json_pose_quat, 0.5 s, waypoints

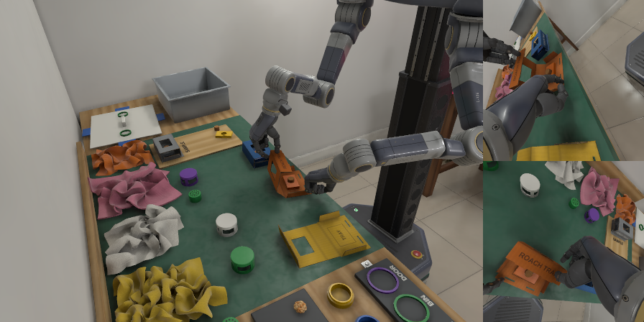R 555 -54 927, -32 13 -94, 87 -35 -34, 11, tips 15 28 124, 15 65 126, 6 44 74, -10 41 66, -21 39 59. L 510 134 834, 16 3 -99, 3 100 4, 0, tips 33 -78 95, 29 -112 120, 5 -40 64, -10 -37 59, -22 -38 54. Base. Camera 1084 710 1523, -40 -73 -56, -85 52 -6
{"right": {"position": [0.555, -0.054, 0.927], "rotation": [0.144, -0.815, -0.552, 0.098], "gripper": 0.011, "thumb": [0.015, 0.028, 0.124], "index": [0.015, 0.065, 0.126], "middle": [0.006, 0.044, 0.074], "ring": [-0.010, 0.041, 0.066], "little": [-0.021, 0.039, 0.059]}, "left": {"position": [0.510, 0.134, 0.834], "rotation": [0.079, 0.015, 0.997, 0.017], "gripper": 0.000, "thumb": [0.033, -0.078, 0.095], "index": [0.029, -0.112, 0.120], "middle": [0.005, -0.040, 0.064], "ring": [-0.010, -0.037, 0.059], "little": [-0.022, -0.038, 0.054]}, "base": [0.000, 0.000, 0.000]}

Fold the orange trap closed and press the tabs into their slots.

{"right": {"position": [0.509, -0.036, 0.897], "rotation": [-0.064, -0.826, -0.558, -0.042], "gripper": 0.019, "thumb": [0.015, 0.023, 0.124], "index": [0.015, 0.070, 0.126], "little": [-0.021, 0.039, 0.060]}, "left": {"position": [0.509, 0.134, 0.826], "rotation": [0.079, 0.016, 0.996, 0.034], "thumb": [0.033, -0.078, 0.094], "index": [0.029, -0.108, 0.122], "middle": [0.005, -0.041, 0.064], "ring": [-0.010, -0.038, 0.059]}}
